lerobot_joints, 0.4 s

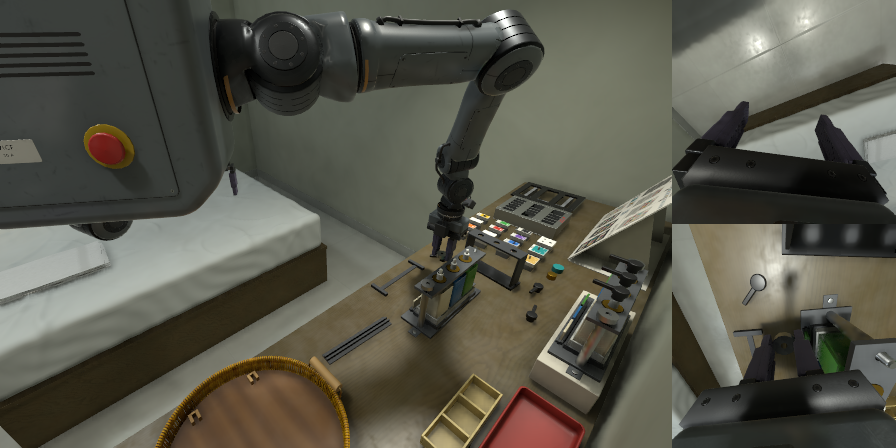R joints -31 97 -23 89 -35 7 -37, 247 -646 882, 0 -1 -100, -77 -63 0, 29. L joints 26 -10 -30 86 13 -114 20, 505 -2 1005, 0 0 -100, 0 100 0, 94. Torso joints 542. Base. Camera -453 -250 1423, 85 -11 -51, -13 -99 -1
{"right_j1.pos": -31.1, "right_j2.pos": 96.7, "right_j3.pos": -23.3, "right_j4.pos": 88.6, "right_j5.pos": -35.3, "right_j6.pos": 6.5, "right_j7.pos": -36.6, "right_grip.pos": 31, "left_j1.pos": 26.1, "left_j2.pos": -10.0, "left_j3.pos": -30.4, "left_j4.pos": 85.8, "left_j5.pos": 12.7, "left_j6.pos": -113.7, "left_j7.pos": 19.9, "left_grip.pos": 100, "t1.pos": 542.1, "forward.pos": 0.0, "left.pos": 0.0, "turn_left.pos": 0.0}

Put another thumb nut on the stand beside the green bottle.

{"right_j1.pos": -26.2, "right_j2.pos": 114.9, "right_j3.pos": -42.5, "right_j4.pos": 97.3, "right_j5.pos": -18.4, "right_j6.pos": 15.2, "right_j7.pos": -55.8, "right_grip.pos": 0, "left_j1.pos": 26.1, "left_j2.pos": -9.9, "left_j3.pos": -30.4, "left_j4.pos": 86.1, "left_j5.pos": 12.7, "left_j6.pos": -113.9, "left_j7.pos": 19.9, "left_grip.pos": 100, "t1.pos": 539.9, "forward.pos": 0.0, "left.pos": 0.1, "turn_left.pos": 0.0}
